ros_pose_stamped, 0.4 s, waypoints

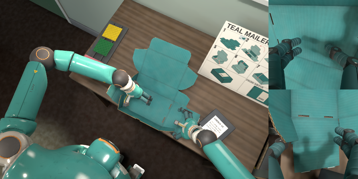R 425 -172 50, 19 50 -85, 97 6 25, 90, tips 0 -55 145, 12 53 147, -12 53 147. L 442 28 32, 7 -36 -93, -4 93 -37, 49, tips 0 33 146, 12 -33 146, -12 -33 147. Base. Camera 228 -149 1042, 22 23 -95, 51 -85 -8
right_pose: {position: {x: 0.4249, y: -0.1717, z: 0.0499}, orientation: {x: -0.633, y: -0.723, z: -0.259, w: 0.095}}
right_gripper: {position: 0.0903}
right_thumb: {thumb_x: 0.0000, thumb_y: -0.0547, thumb_z: 0.1452}
right_index: {index_x: 0.0115, index_y: 0.0526, index_z: 0.1466}
right_middle: {middle_x: -0.0115, middle_y: 0.0527, middle_z: 0.1467}
left_pose: {position: {x: 0.4419, y: 0.0280, z: 0.0317}, orientation: {x: -0.026, y: 0.982, z: -0.186, w: 0.033}}
left_gripper: {position: 0.0486}
left_thumb: {thumb_x: 0.0000, thumb_y: 0.0329, thumb_z: 0.1455}
left_index: {index_x: 0.0115, index_y: -0.0329, index_z: 0.1464}
left_middle: {middle_x: -0.0115, middle_y: -0.0327, middle_z: 0.1468}
base: {forward: 0.0000, left: 0.0000, turn_left: 0.000}

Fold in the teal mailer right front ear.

right_pose: {position: {x: 0.4512, y: -0.1307, z: 0.0585}, orientation: {x: -0.634, y: -0.723, z: -0.259, w: 0.095}}
right_gripper: {position: 0.0898}
right_thumb: {thumb_x: 0.0000, thumb_y: -0.0542, thumb_z: 0.1453}
right_index: {index_x: 0.0115, index_y: 0.0527, index_z: 0.1462}
right_middle: {middle_x: -0.0115, middle_y: 0.0534, middle_z: 0.1463}
left_pose: {position: {x: 0.4413, y: 0.0286, z: 0.0198}, orientation: {x: -0.026, y: 0.980, z: -0.194, w: 0.030}}
left_gripper: {position: 0.0615}
left_thumb: {thumb_x: 0.0000, thumb_y: 0.0458, thumb_z: 0.1465}
left_index: {index_x: 0.0115, index_y: -0.0329, index_z: 0.1465}
left_middle: {middle_x: -0.0115, middle_y: -0.0330, middle_z: 0.1471}
base: {forward: 0.0001, left: 0.0001, turn_left: 0.000}
